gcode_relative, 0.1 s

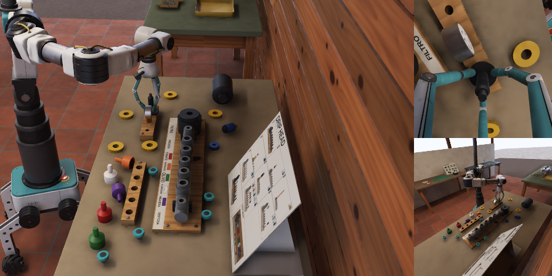R 478 -270 53, 0 0 -100, -26 97 0, 34, tips 0 -23 200, 20 12 200, -21 12 200. Base. Camera 161 -1888 1024, 27 78 -56, 95 -31 2

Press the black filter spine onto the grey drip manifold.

G91 G1 X0.0 Y0.0 Z0.0 A0.0 B0.1 C-0.2 S33.2
M100 (thumb) 0.0 2.1 -0.1
M100 (index) -1.4 -1.0 0.0
M100 (middle) 1.4 -1.0 0.0
